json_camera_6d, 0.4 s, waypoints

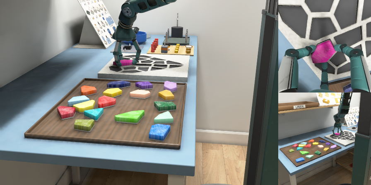R -62 -134 1514, 0 95 33, 46 29 -84, 58, tips 0 -37 153, 34 19 153, -32 19 153. Base. Camera 395, 0 -95 -32
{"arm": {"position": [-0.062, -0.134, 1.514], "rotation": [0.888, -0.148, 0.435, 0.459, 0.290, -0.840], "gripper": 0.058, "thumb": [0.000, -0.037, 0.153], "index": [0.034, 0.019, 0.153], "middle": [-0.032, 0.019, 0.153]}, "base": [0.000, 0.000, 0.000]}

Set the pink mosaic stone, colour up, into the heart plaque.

{"arm": {"position": [-0.062, -0.133, 1.515], "rotation": [0.884, -0.149, 0.443, 0.467, 0.281, -0.839], "gripper": 0.061, "thumb": [0.000, -0.038, 0.153], "index": [0.035, 0.020, 0.153], "middle": [-0.034, 0.019, 0.152]}, "base": [0.001, 0.000, 0.000]}
